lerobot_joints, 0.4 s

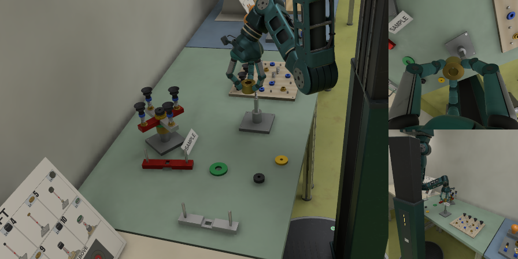R joints 67 -16 133 43 -107 112, 224 -153 169, 1 0 -100, -96 -29 -2, 36, tips 0 -26 152, 23 13 152, -23 13 152. Torso joints 813. Base. Camera 209 1030 877, 14 -80 -59, -99 -8 -12
{"j1.pos": 67.3, "j2.pos": -15.8, "j3.pos": 133.0, "j4.pos": 42.9, "j5.pos": -106.8, "j6.pos": 112.5, "grip.pos": 24, "thumb_x.pos": 0.0, "thumb_y.pos": -25.9, "thumb_z.pos": 152.0, "index_x.pos": 23.0, "index_y.pos": 13.3, "index_z.pos": 151.9, "middle_x.pos": -23.2, "middle_y.pos": 13.4, "middle_z.pos": 151.8, "t1.pos": 813.1, "forward.pos": 0.0, "left.pos": 0.0, "turn_left.pos": 0.0}

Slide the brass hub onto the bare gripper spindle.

{"j1.pos": 74.5, "j2.pos": -15.7, "j3.pos": 134.4, "j4.pos": 41.6, "j5.pos": -105.9, "j6.pos": 115.8, "grip.pos": 15, "thumb_x.pos": 0.0, "thumb_y.pos": -3.9, "thumb_z.pos": 141.9, "index_x.pos": -3.0, "index_y.pos": -0.7, "index_z.pos": 137.9, "middle_x.pos": 2.8, "middle_y.pos": 0.4, "middle_z.pos": 137.8, "t1.pos": 813.3, "forward.pos": 0.0, "left.pos": 0.0, "turn_left.pos": 0.0}
